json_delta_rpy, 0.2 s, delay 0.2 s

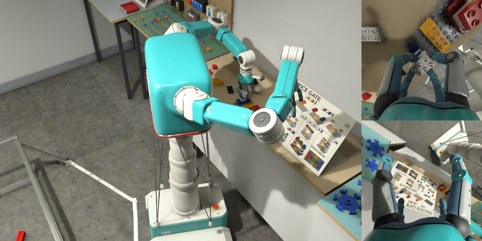R 383 -293 408, -1 0 -100, -15 99 0, 126, tips 0 -73 123, 72 0 123, 0 72 123, -72 0 123. L 383 204 82, 0 -2 -100, 28 -96 2, 45, tips 0 29 123, 19 0 123, 0 -29 122, -23 0 123. Base. Camera -130 -1375 1375, 7 74 -67, 99 -14 -5

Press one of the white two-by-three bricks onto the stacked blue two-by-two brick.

{"left": {"position": {"x": 0.0, "y": 0.0, "z": 5.2}, "grip": 0.50, "thumb": {"thumb_x": 0.0, "thumb_y": 5.8, "thumb_z": 0.0}, "index": {"index_x": 13.5, "index_y": 0.0, "index_z": -0.1}, "middle": {"middle_x": 0.0, "middle_y": -7.6, "middle_z": 0.0}, "ring": {"ring_x": -12.4, "ring_y": 0.0, "ring_z": 0.0}}}
